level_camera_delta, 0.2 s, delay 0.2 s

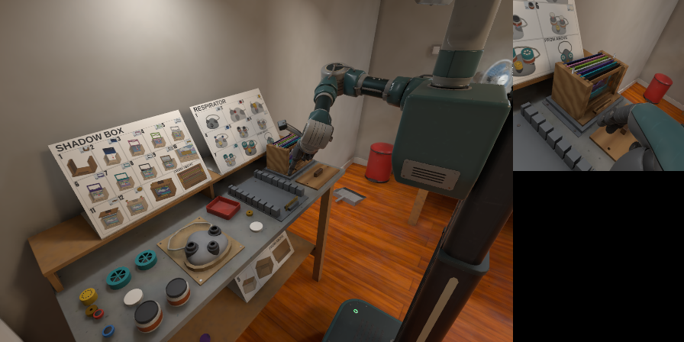R 119 427 793, -31 93 19, 32 -9 94, 96, tips 15 -12 123, 24 106 124, 7 106 126, -10 40 66, -21 39 59. Base. Camera 1447, -2 50 87, 100 4 0

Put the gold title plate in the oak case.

R493564464496534510500t500500501m500499500r500500500l500500500
